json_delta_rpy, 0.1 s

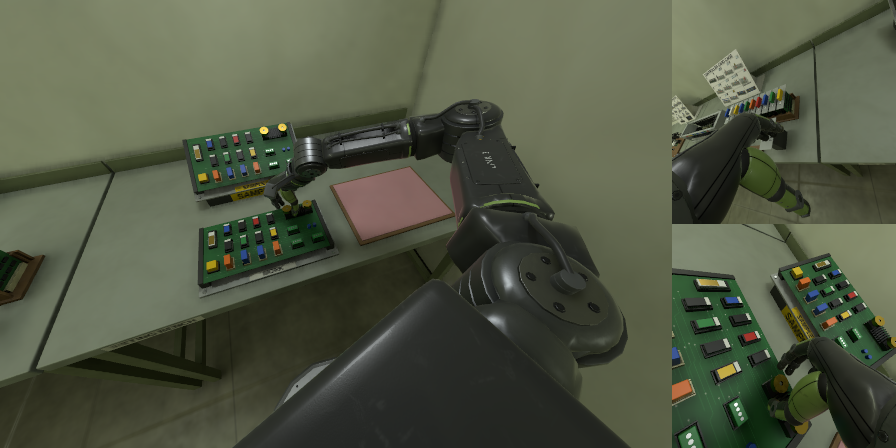R 521 -195 55, -2 -1 -100, 96 29 -3, 43, tips 15 18 124, 24 76 126, 7 76 125, -10 40 66, -21 39 59. L 437 380 263, -1 0 -100, -98 -20 1, 96, tips 15 12 123, 21 -106 124, 4 -106 125, -13 -107 122, -28 -104 102. Base. Head -36 51. Camera 83 -45 522, 51 -38 -77, -59 -80 0

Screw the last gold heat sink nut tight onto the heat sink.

{"right": {"position": {"x": 0.8, "y": -0.4, "z": -0.4}, "rotation": {"roll": 0.6, "pitch": -0.2, "yaw": 5.4}, "grip": 0.45}}
